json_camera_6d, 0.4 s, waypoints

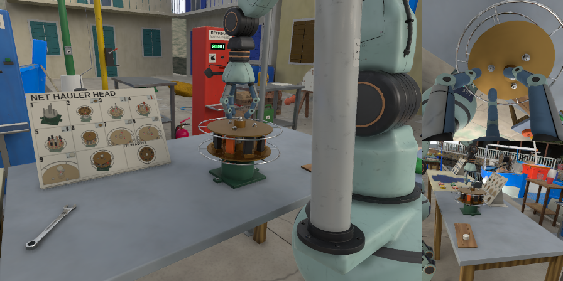R 77 -84 818, -2 95 31, 70 -21 68, 46, tips 0 -32 146, 27 15 147, -26 15 147. Base. Camera 403, 2 -95 -31
{"arm": {"position": [0.077, -0.084, 0.818], "rotation": [-0.713, -0.232, 0.662, 0.701, -0.210, 0.681], "gripper": 0.046, "thumb": [0.000, -0.032, 0.146], "index": [0.027, 0.015, 0.147], "middle": [-0.026, 0.015, 0.147]}, "base": [0.000, 0.000, 0.000]}

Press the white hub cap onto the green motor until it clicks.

{"arm": {"position": [0.131, -0.108, 0.832], "rotation": [-0.723, -0.231, 0.651, 0.690, -0.213, 0.691], "gripper": 0.047, "thumb": [0.000, -0.032, 0.146], "index": [0.028, 0.016, 0.147], "middle": [-0.027, 0.016, 0.147]}, "base": [0.000, 0.000, 0.000]}
